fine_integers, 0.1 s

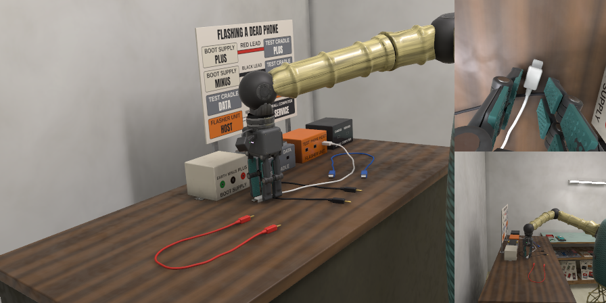R 710 -128 24, 0 -1 -100, 99 -14 0, 32. Base. Camera -106 685 400, 74 -63 -24, -67 -74 -8
71022,-12784,2426,23682,20507,-158,3202,0,0,0

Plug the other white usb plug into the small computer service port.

70960,-12724,2393,23681,20508,-153,3,-1,0,1
